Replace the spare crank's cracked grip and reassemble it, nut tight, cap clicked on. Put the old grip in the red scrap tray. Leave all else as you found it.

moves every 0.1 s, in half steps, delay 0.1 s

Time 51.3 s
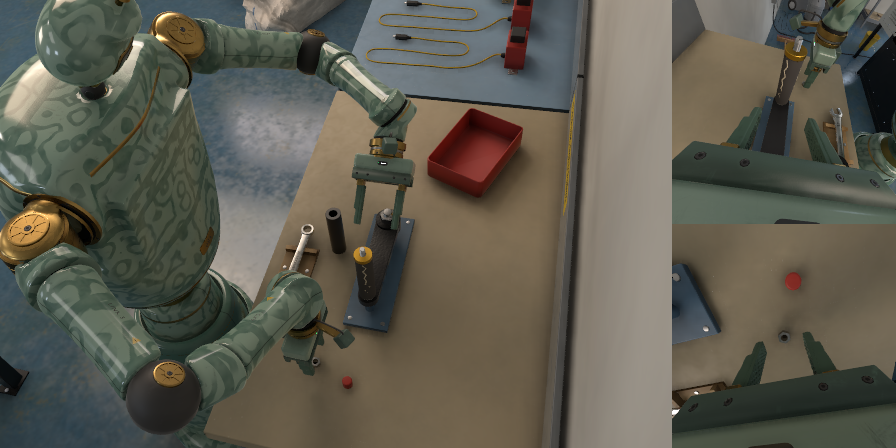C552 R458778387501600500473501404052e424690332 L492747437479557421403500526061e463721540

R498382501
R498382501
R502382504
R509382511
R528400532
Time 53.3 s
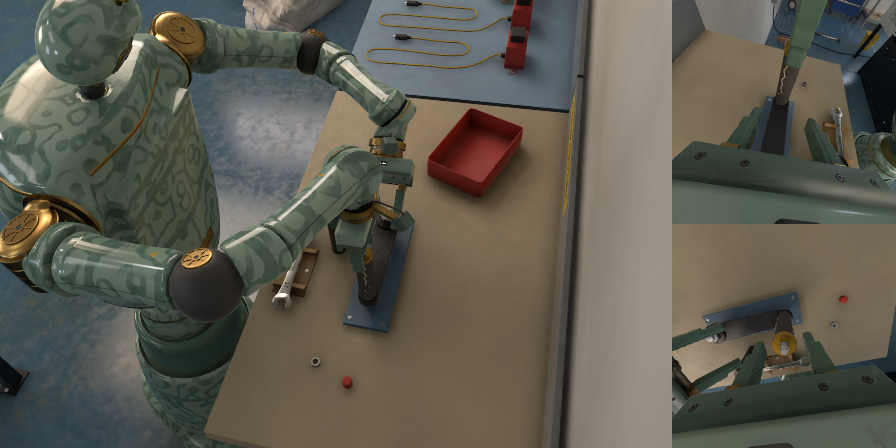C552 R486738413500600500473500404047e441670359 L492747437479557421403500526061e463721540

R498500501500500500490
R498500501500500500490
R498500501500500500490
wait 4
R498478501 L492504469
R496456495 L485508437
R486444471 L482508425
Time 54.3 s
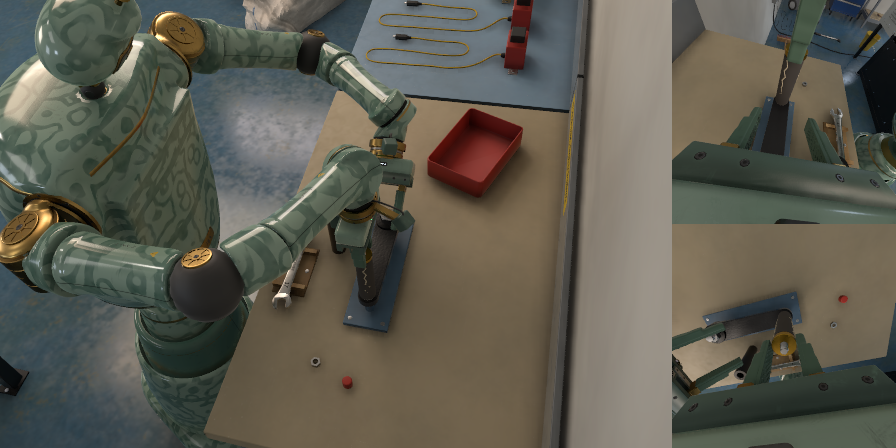C552 R486737414500600500473500404033e441669359 L491748435479557421403500526061e463722539

R473448444 L483508431
R459462415 L482506436
R453480402 L485506441
R451490397498500501500 L488504451
R451492397 L490504459
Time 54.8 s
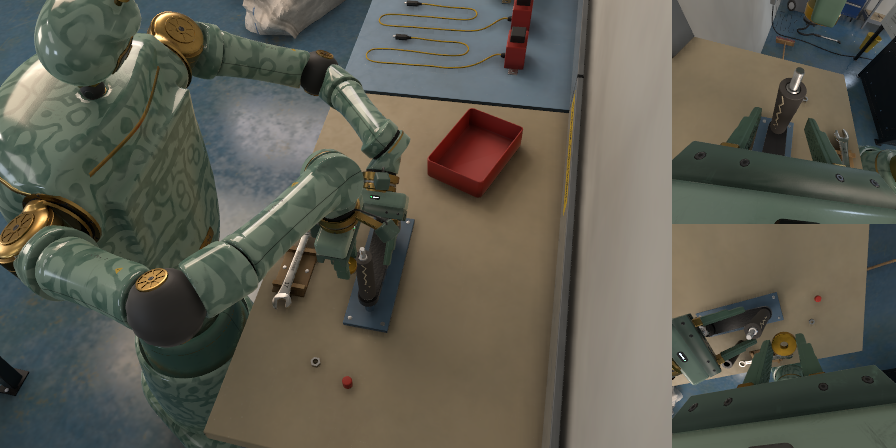C552 R479727398501600501473501404033e430662345 L487750417478557421403500526061e467725525

R450490395 L492502475
R449490398 L496500491499500498460
R457492412 L498498501499498498460
R467494429 L499498503500498500460
R481496458 L501498502500500500490
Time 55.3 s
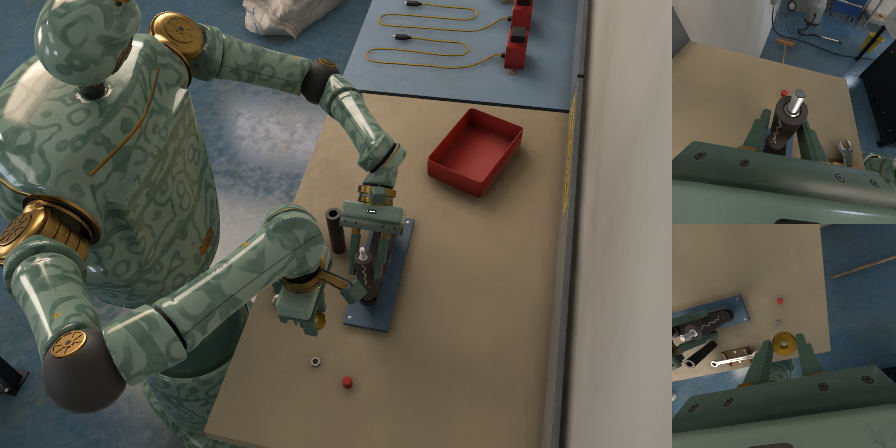C552 R466725373501600501473501404033e411662327 L485750411479557421403500526031e467726521

L500500500500502500490
L501498502500500500490
hold
R498500501
hold
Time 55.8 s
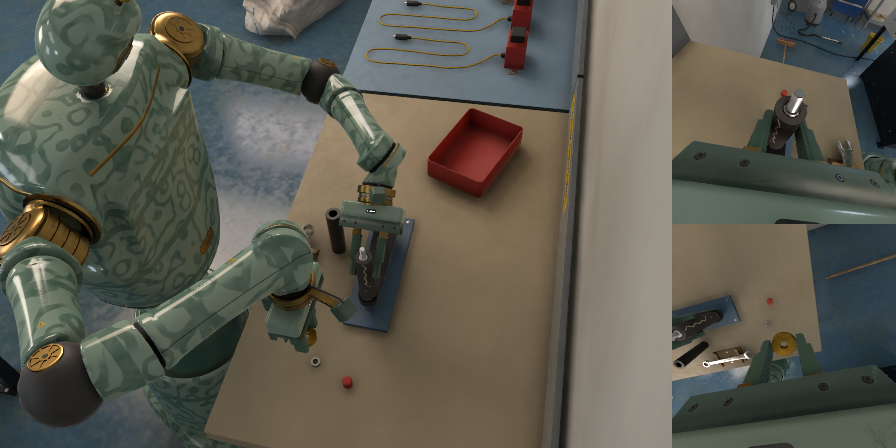C552 R464724367500600500473500404033e407662324 L485750412479557421403500526031e467726521

hold
hold
L500470500
L500438500
L499408503
L499392503
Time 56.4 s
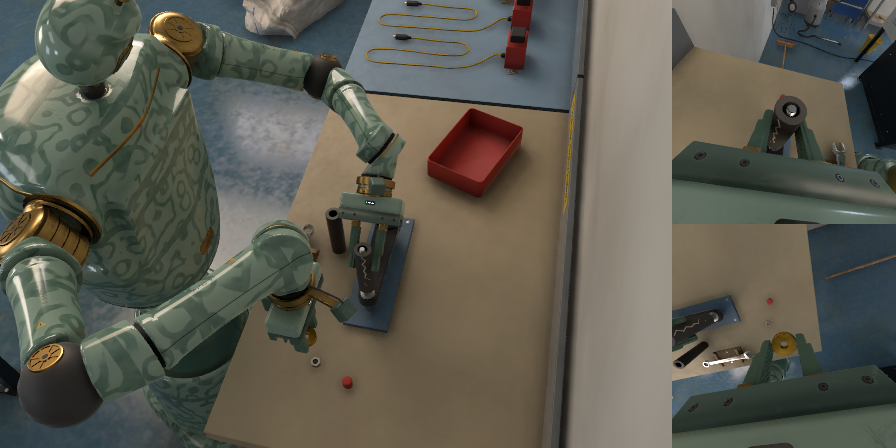C552 R464724368500600500473500404033e407662324 L485742412479557421403500525031e469723521

L500380500
L502382504
L506402515507502497500
L516428533515504494500
L527474554525508492500
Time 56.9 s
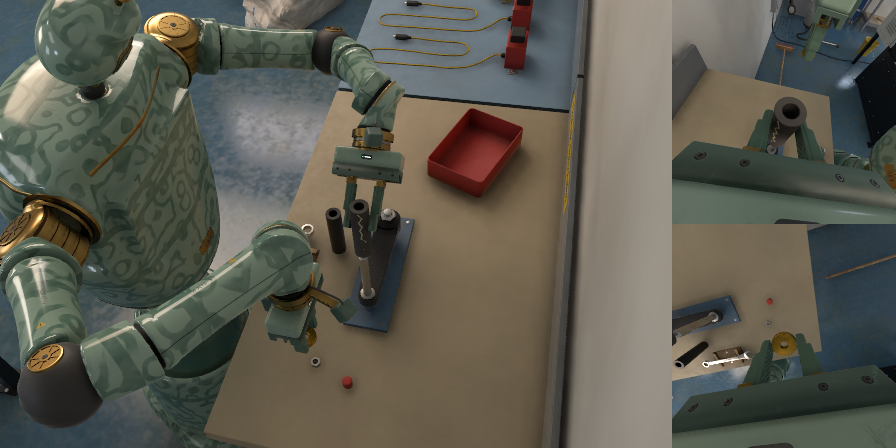C552 R464724367500600500473500404033e407662324 L486715413479560423404500526031e476707521

L536512572533510491500
L539532579537510489500
L540534581539510488500
L542534580538510487500
L542534580540510486500
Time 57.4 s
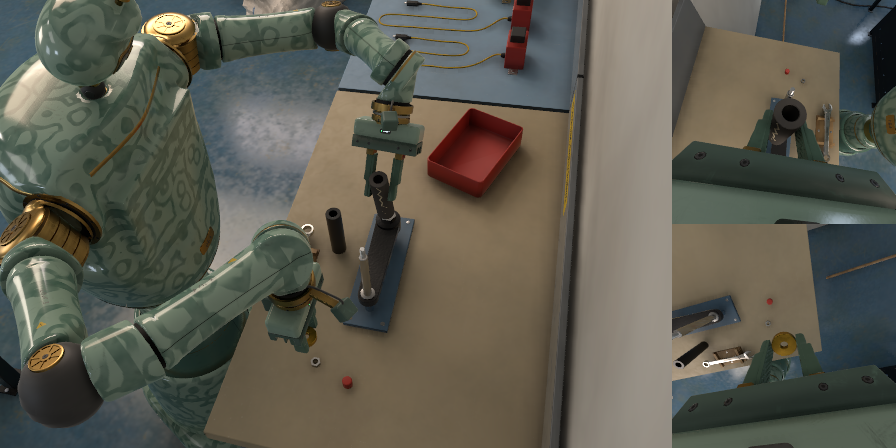C552 R464724368500600500473500404033e407662324 L496719432481582446406500534031e477695525

L542534580540510486500
L542534582537510485500
L542534582536510483500
L544532581536510483500
L544532581536510483500
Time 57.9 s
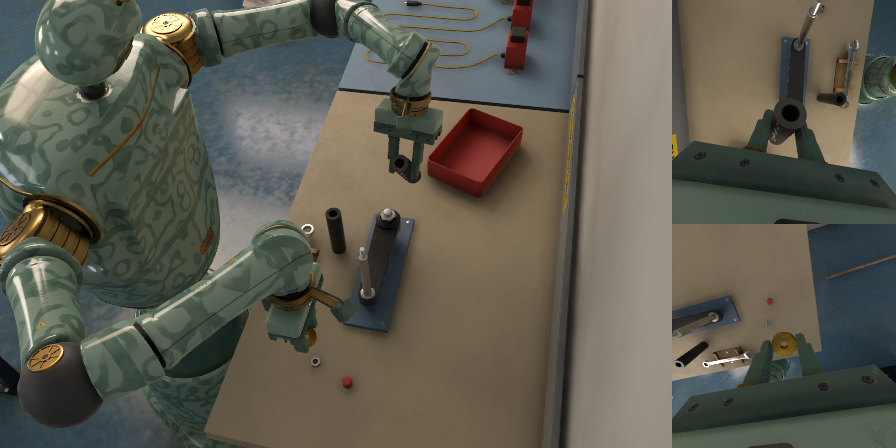C552 R464724368500600500473500404033e407662324 L508728453490597477410501543031e477689527

L543530579536510483500
L544530581535510481500
L544530581535510481500
L543528579535510481500
L543528579535510479500
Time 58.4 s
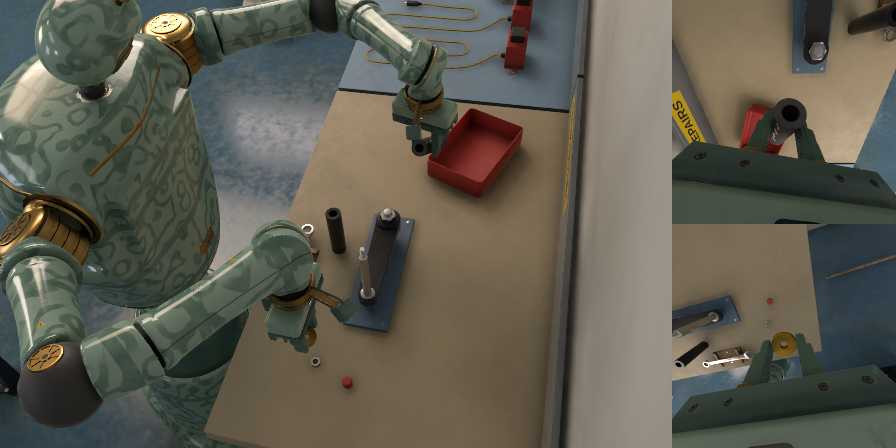C552 R464724368500600500473500404033e407662324 L520736474506599509414500551031e477688529

L545528579535510479500
L546528581535510479500
L546532581534510477500
L547540582531510476500
L545558579525508481500
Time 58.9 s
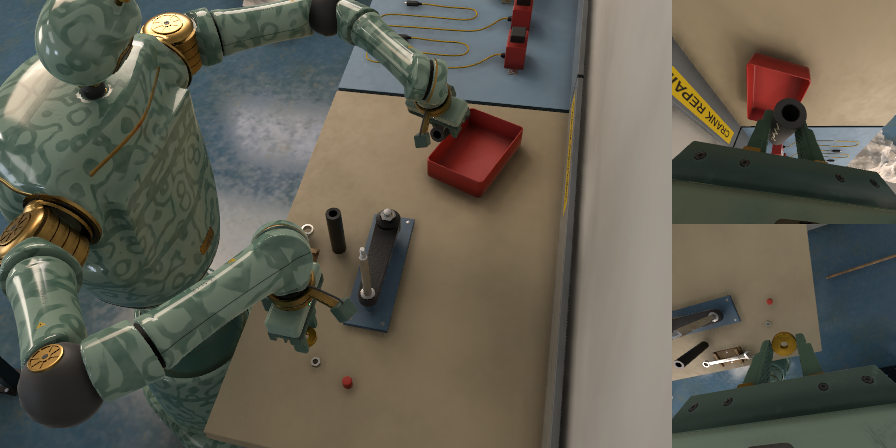C552 R464724368500600500473500404033e407662324 L533744495526589536419500558031e475692532

L540574572518506486500
L532578558511504491500
L523568540
L510540520
hold
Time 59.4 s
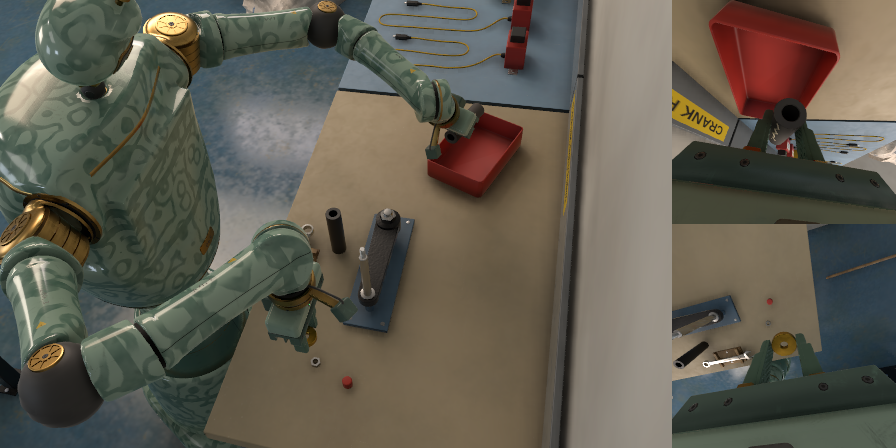C552 R464724368500600500473500404033e407662324 L542761510535582545421500561031e473702536

L497502499
hold
L500500500
hold
hold
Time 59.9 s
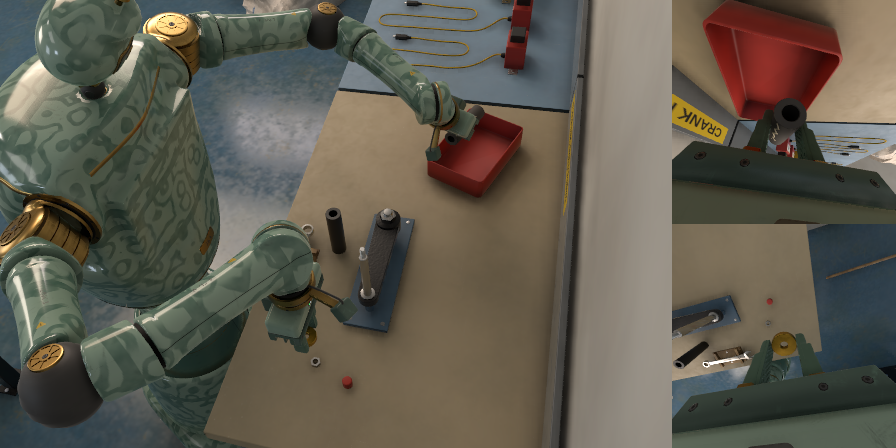C552 R464724368500600500473500404033e407662324 L542762510535582545421500561031e472703536

hold
L509532501502498499500
L520566502
L518584501
L507582501499500498500
L500566500
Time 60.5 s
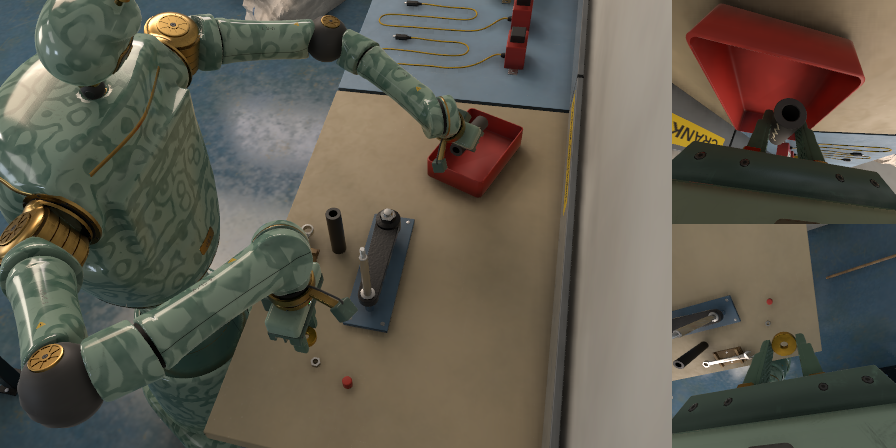C552 R464724368500600500473500404033e407662324 L545773510534582546420499560031e473708530

L498548501
L498524501
hold
hold
hold
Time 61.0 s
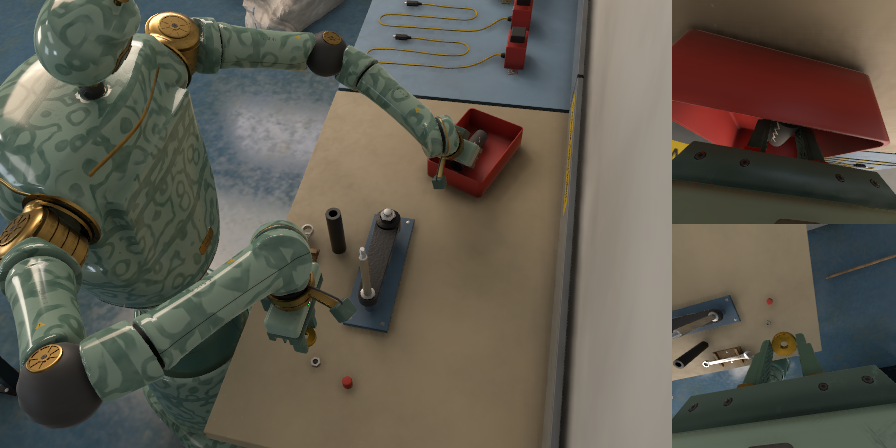C552 R464724368500600500473500404033e407662324 L545783510536581547420500560031e472713527

L497506499497500503511
hold
hold
hold
L498494501
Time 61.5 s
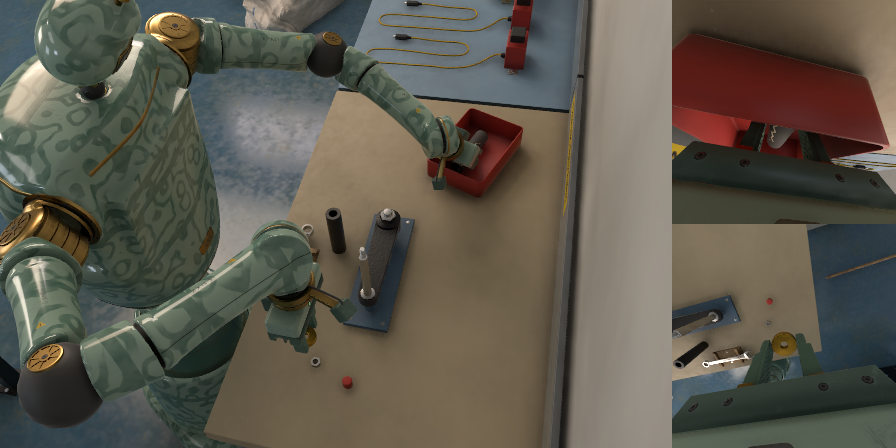C552 R464724368500600500473500404033e407662324 L545784510535581546420500560042e472713526

L498460501e504476516
L497420499e505458528
L491396493e505450533
L482390488
L469392478499500503500
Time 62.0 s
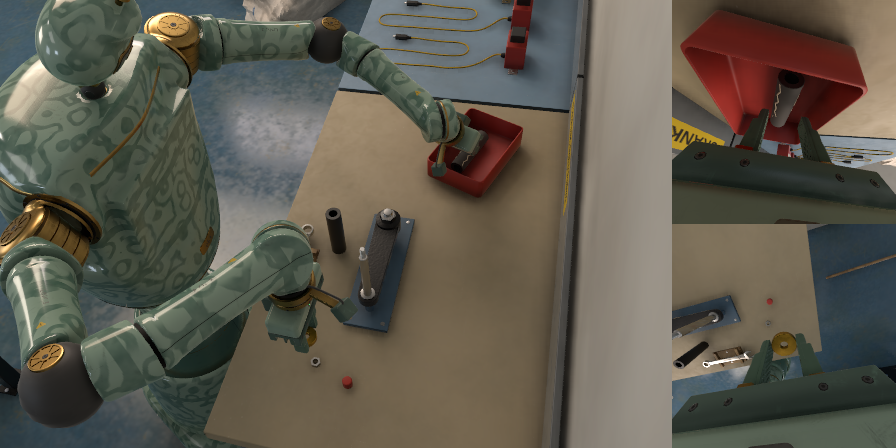C552 R464724368500600500473500404033e407662324 L544770509535582546420500561042e473706532

L457400468495500504503
L437424452490500508500
L421450439487500512506
L409476431484500513500
L402492426481500517503
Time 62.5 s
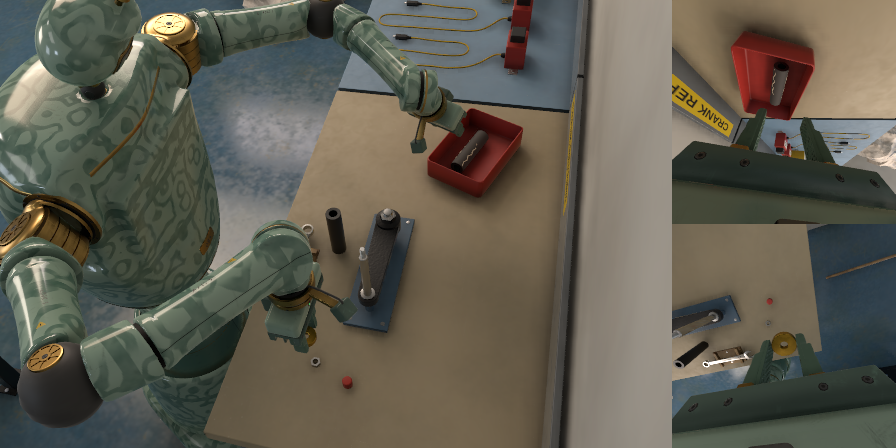C552 R464724368500600500473500404033e407662324 L531748499532586540421501561048e473696537

L402502424481500517500
L402504424481500517503
L402504424481500517500
L401502422479500517503
L399502423479500517500
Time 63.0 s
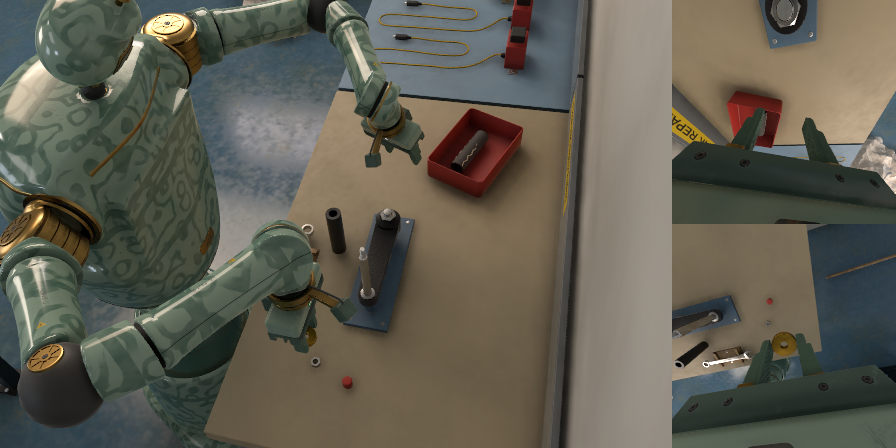C552 R464724368500600500473500404033e407662324 L506748480520595525421501561054e474693536

L402502424479500517503
L402502424479500517500
L402502424481500517500
L414502434483500516500
L430502446486500512500
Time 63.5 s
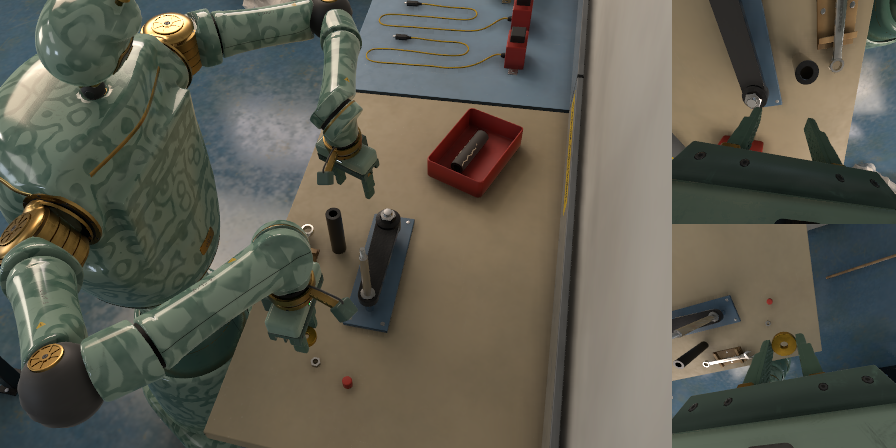C552 R464724368500600500473500404033e407662324 L480748461506600507421501561060e476693529

L457502468490500508500
hold
hold
L498498501
hold
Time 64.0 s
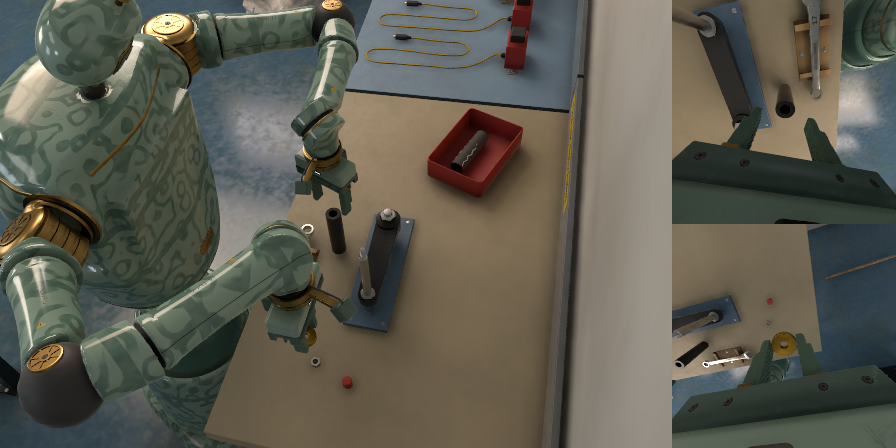C552 R464724368500600500473500404033e407662324 L471749453500600500421500561060e477695526

hold
hold
L497528499
L495556498500502500494
L496566500
L498558501500500500494e487550501
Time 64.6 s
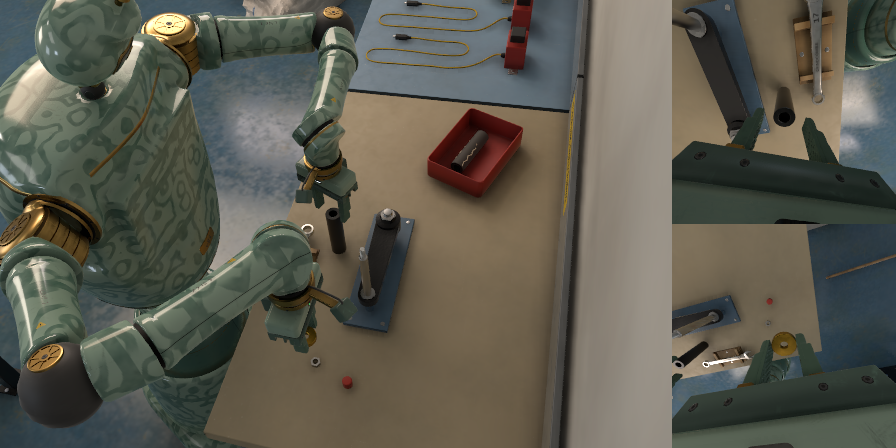C552 R464724368500600500473500404033e407662324 L470756453500600500421500562054e477699525

L500552500e488544503
L500546500
L498528501
hold
hold
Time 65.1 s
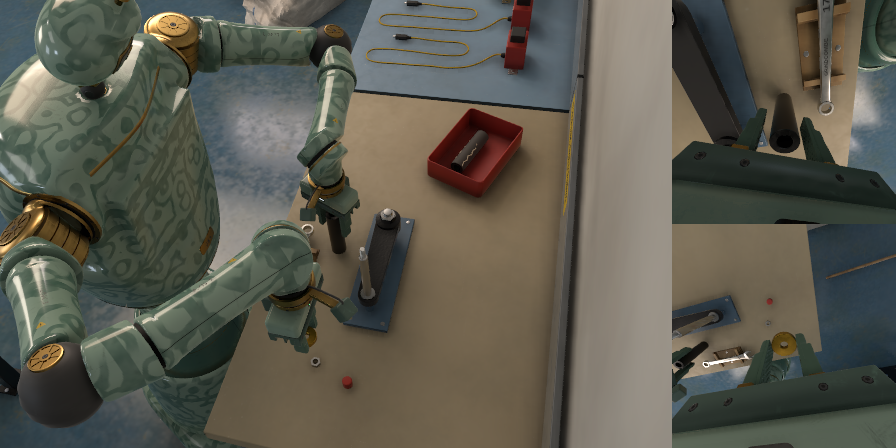C552 R464724368500600500473500404033e407662324 L470767453500600500421500562048e474708525

hold
hold
L500500500500500500460
L500500500500500500460
L500500500500500500467
hold
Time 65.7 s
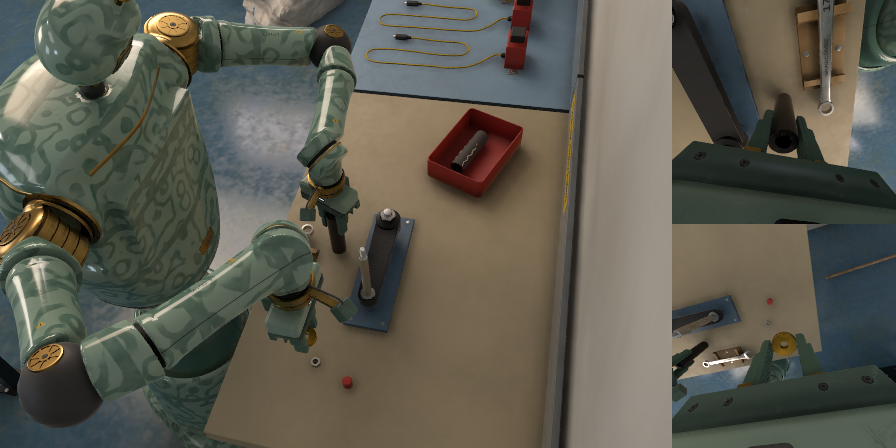C552 R464724368500600500473500404033e407662324 L470767453500600500421500562030e474708525

L498494501
L498462501
L500424500
L498400501
L497390499500500500500
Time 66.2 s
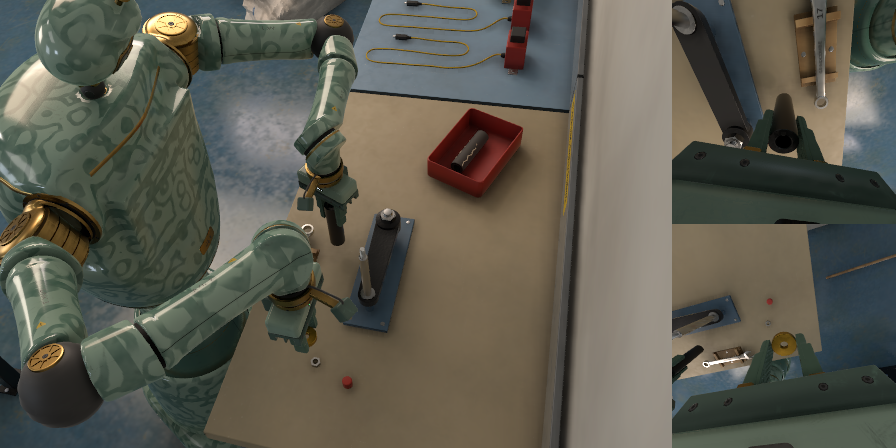C552 R464724368500600500473500404033e407662324 L470757453500600500421500562030e476703525

L498390496
L501390493
L507394480e505426476
L513398462
L519408447
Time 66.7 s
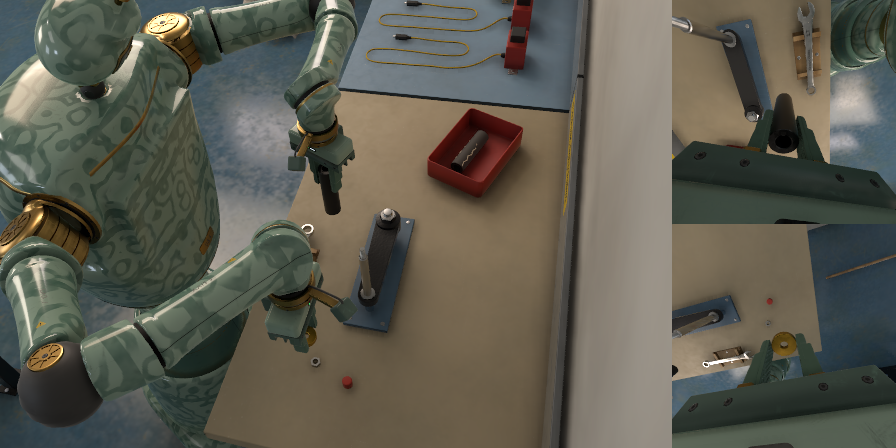C552 R464724368500600500473500404033e407662324 L471729450500600500421500562030e478682523

L526416433
L531430422
L534444415497500499500
L536464408
L537484407
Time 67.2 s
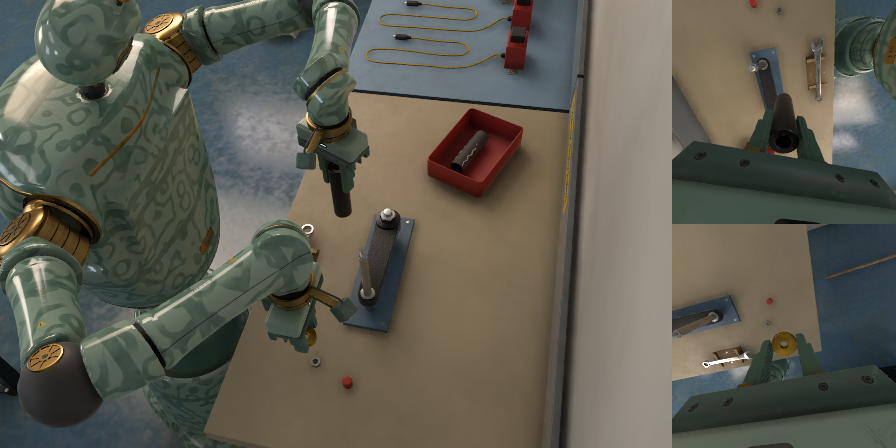C552 R464724368500600500473500404033e407662324 L479710431499600501421499562030e478667504

L536494414
L528500432
L514502462
L505502487
L502502499499500498500
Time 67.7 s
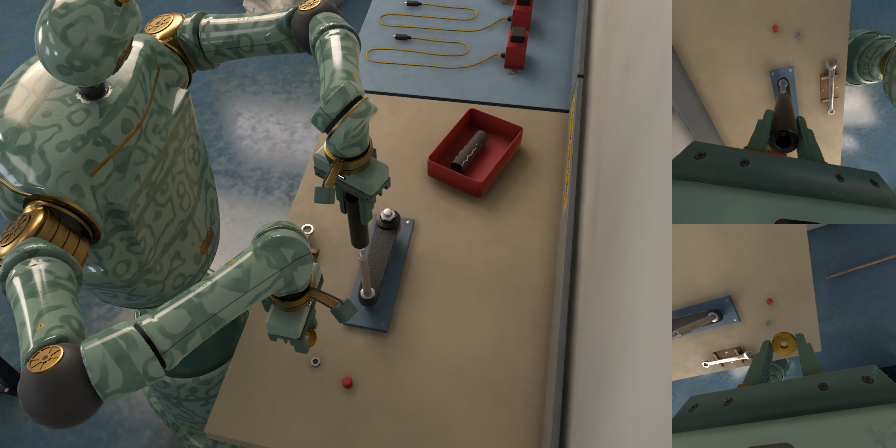C552 R464724367500600500473500404033e407662324 L486709414500600500421499562030e474667484

L501500502
hold
hold
hold
L499520503
L499538503
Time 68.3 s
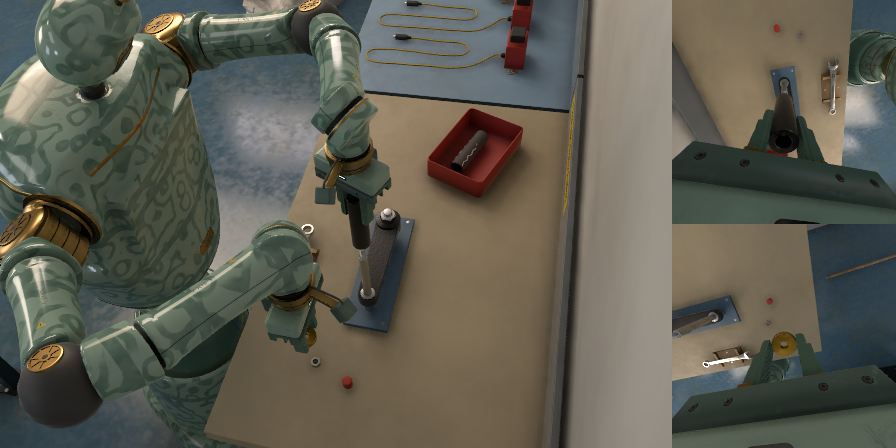C552 R464724368500600500473500404033e407662324 L486709414500600500421500562030e474667484

L501544502e509538505
L500540500
L498534501
L498526501
L498514501
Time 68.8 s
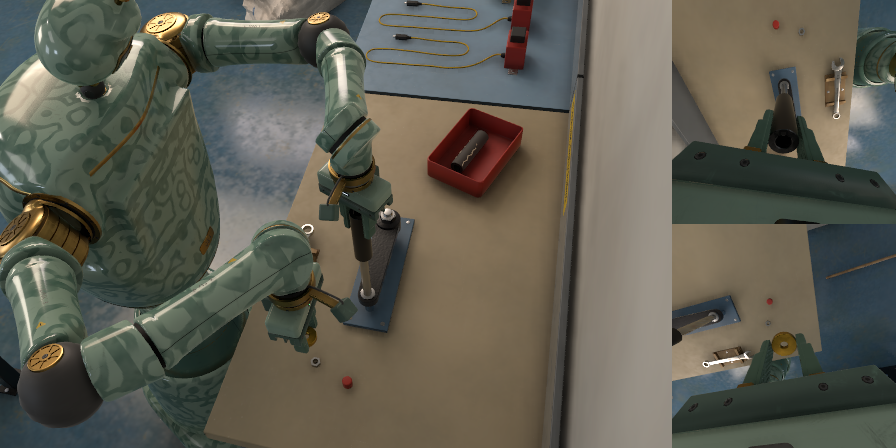C552 R464724368500600500473500404033e407662324 L486720414500600500421500562030e476675485

hold
hold
hold
L501532502
L501568502
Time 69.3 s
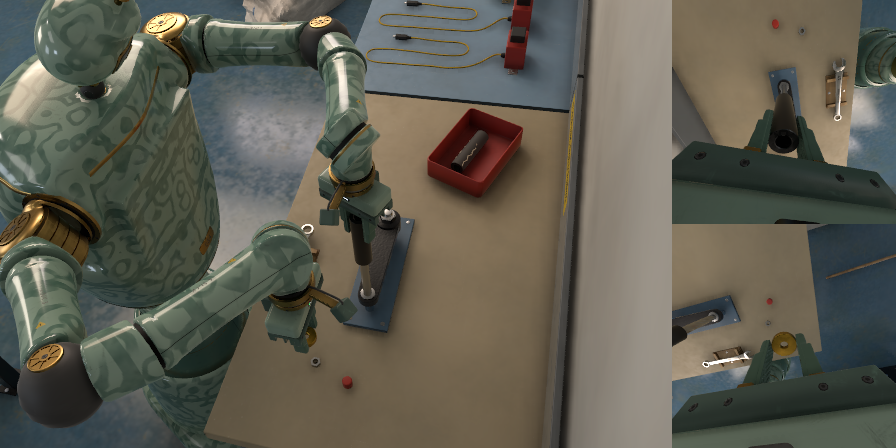C552 R464724368500600500473500404033e407662324 L486722414500600500421500562030e476677485

L501588502
L501588502
L501578502
L503566501
L503552503
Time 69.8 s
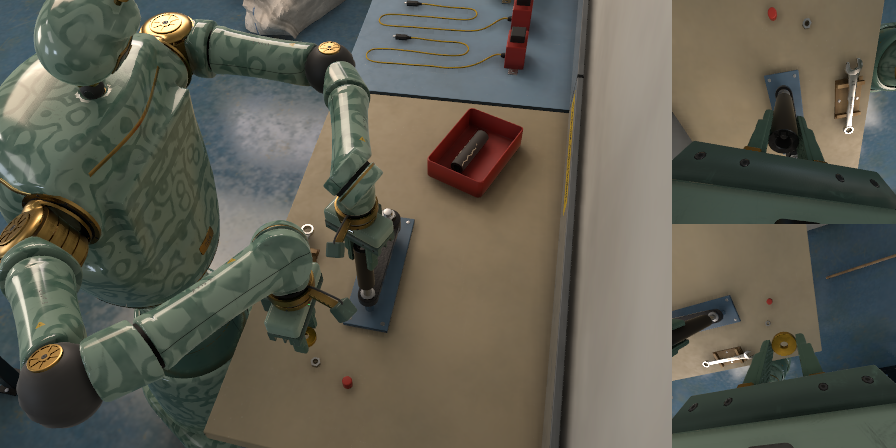C552 R464724367500600500473500404033e407662324 L486744414500600500421500562030e477690486

L503536503
L503518503
hold
hold
hold
L503500503500500500519
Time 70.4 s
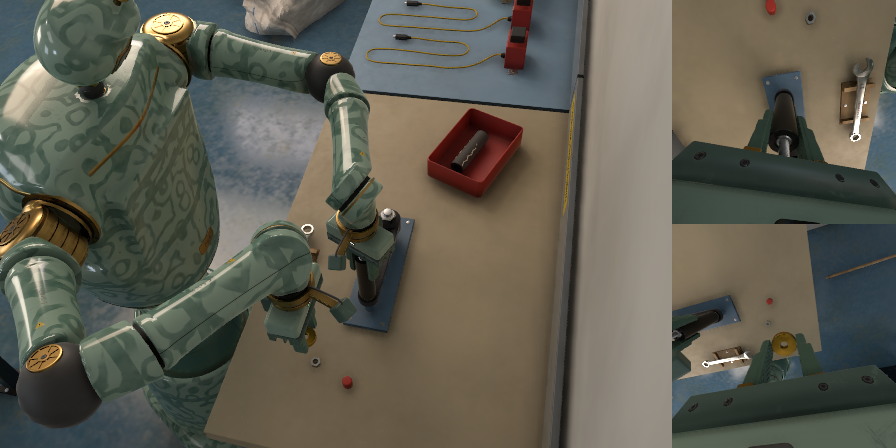C552 R464724367500600500473500404033e407662324 L486750414500600500421500562030e476696486

hold
hold
hold
hold
hold
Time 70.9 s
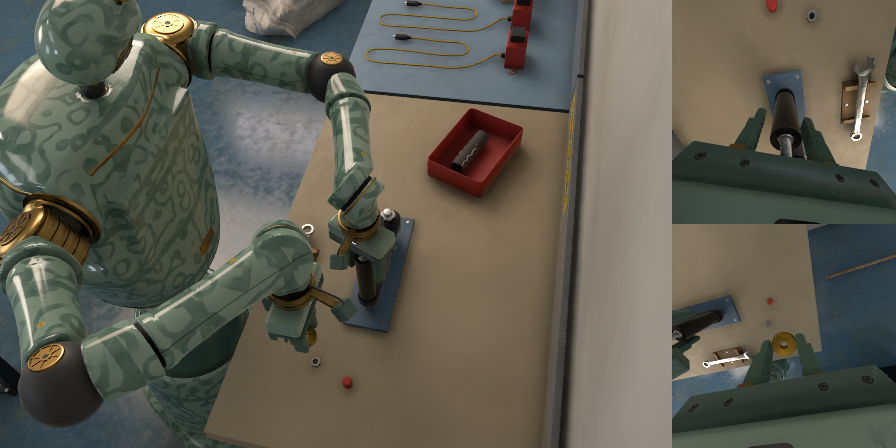C552 R464724368500600500473500404033e407662324 L486751414500600500421500562049e477696486

L498478501
L498442501
L495414504500498500500
L486404514500494500500
R508498520 L469426534500486500495
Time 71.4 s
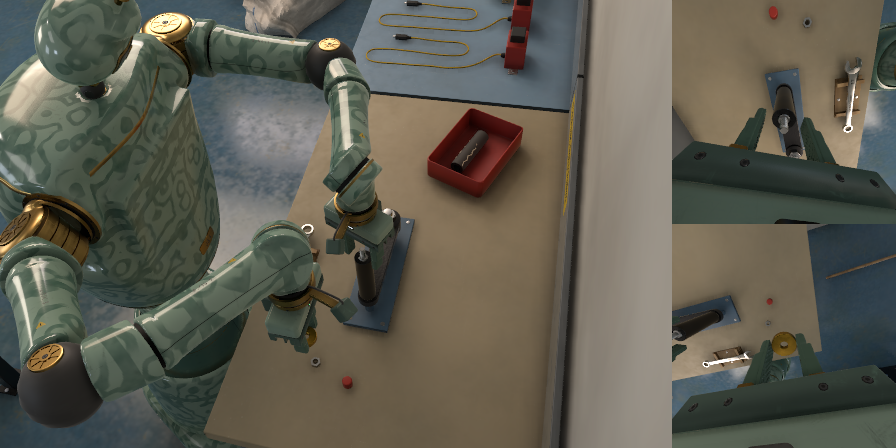C552 R464724367500600500473500404033e407662324 L486738415500600500421500561049e477689486

R525500555 L446466559500476500500
R540502587 L430500576501470502496
R547502604 L424512583501468502500e507490575
R548502606 L424520579501470502497
R548502606 L422532573503472501500
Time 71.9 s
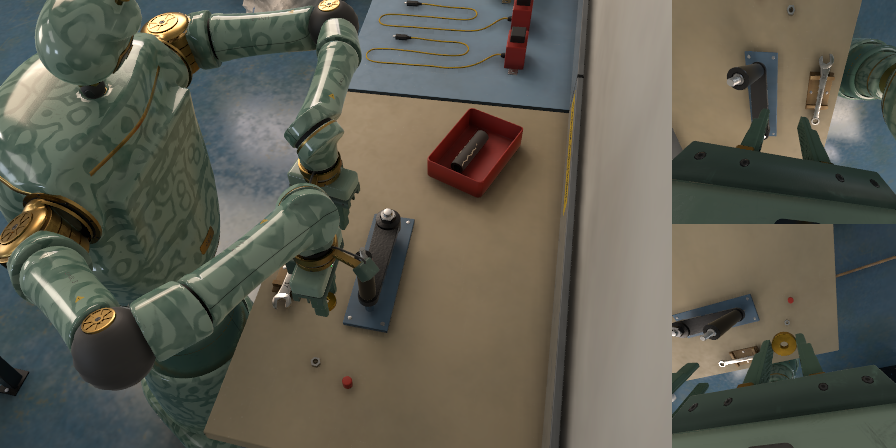C552 R473725386499600500473500404033e420661334 L471732431501600499409501541037e480679502

R548502606 L424548563503478501500
R547502604 L428564551501484502500
R541508589 L437570537501490502500
R530522563 L451566522e501550502
R516526534 L468548511501498502500
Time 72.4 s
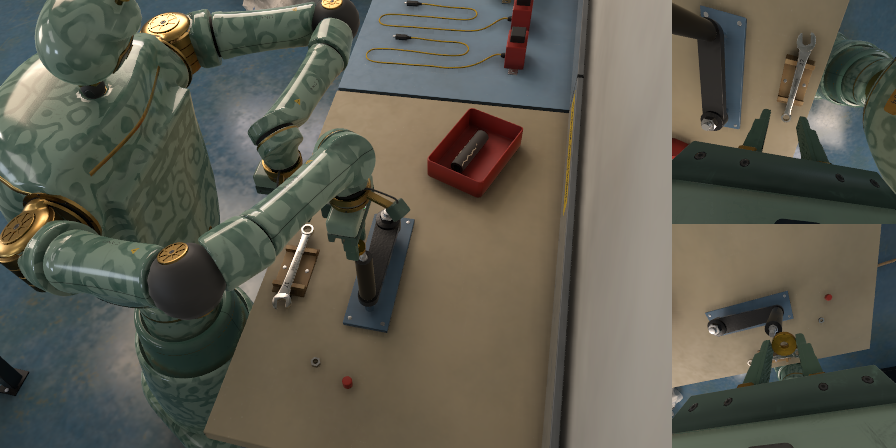C552 R485727411499600499473499404033e437662356 L453747445501600500404501527037e480684512

R507524512 L484524504
R501516502
R500516500
R500518500 L500500500
R500520500
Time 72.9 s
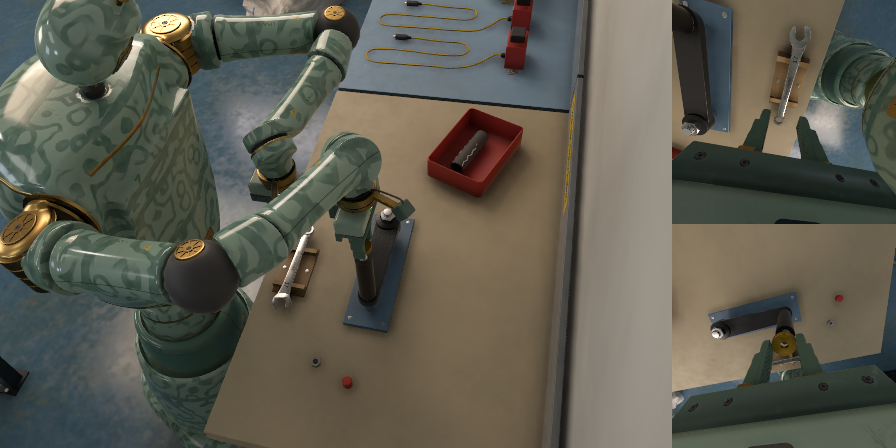C552 R487733414500600500473500404033e440666360 L450751446500600500403500526037e480689512

R498524501
R500526500
R500522500
hold
hold
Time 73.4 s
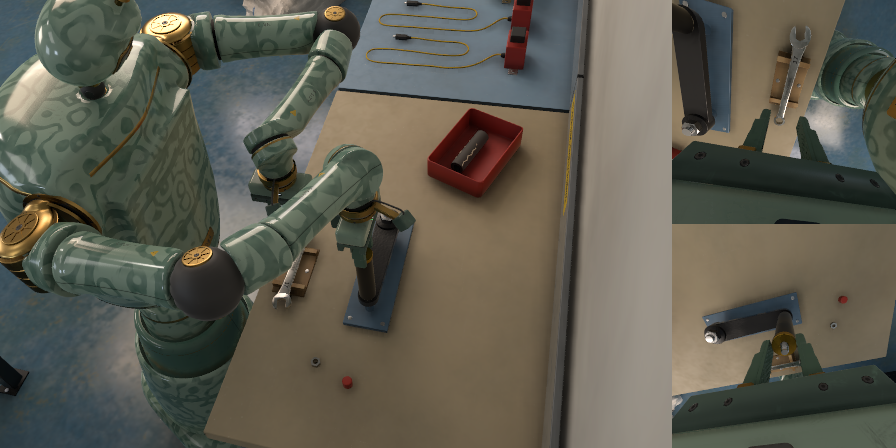C552 R486738413500600500473500404033e441669360 L450752446500600500403500526037e480689512

R498500501500500500513
hold
hold
hold
R497494499
R490468491
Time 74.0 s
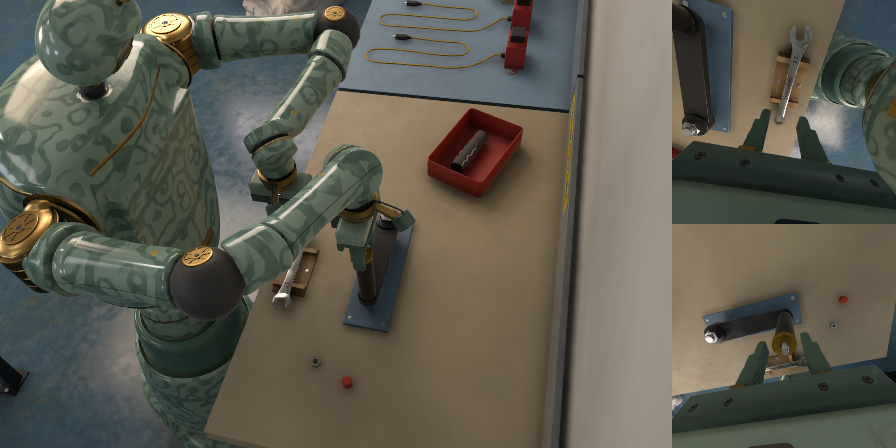C552 R486739414500600500473500404046e441669360 L450752446500600500403500526037e480689512

R478444479
R454458456
R431492433
R422518422
R422528422
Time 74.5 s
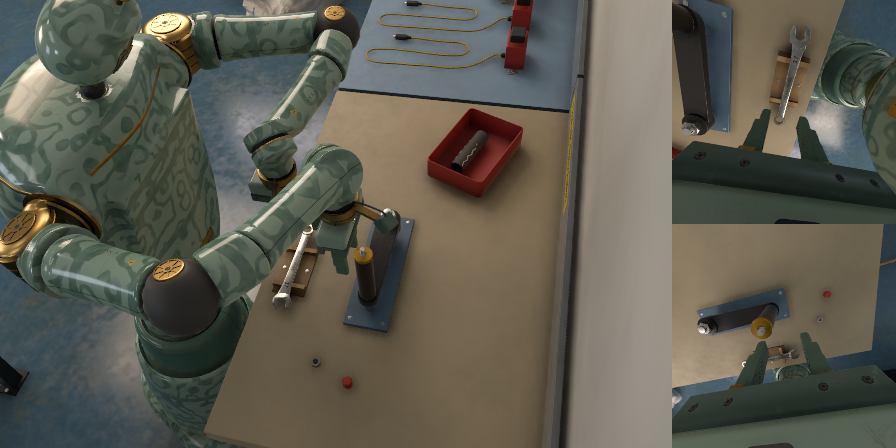C552 R478731405501600500473500404046e434664349 L450752446500600500403500526037e480689512

R431546431
R439566441
R453588454
R470600469
R485610485
